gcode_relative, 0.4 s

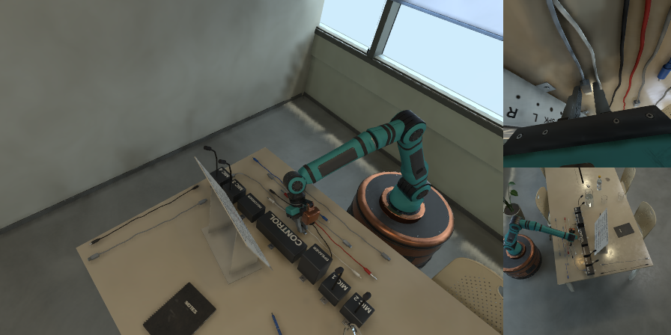R 891 -40 768, 0 50 -86, -100 1 0, 22. Base. Camera 1573 468 1929, -42 -57 -71, -84 53 7

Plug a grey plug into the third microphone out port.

G91 G1 X0.4 Y-4.8 Z-0.6
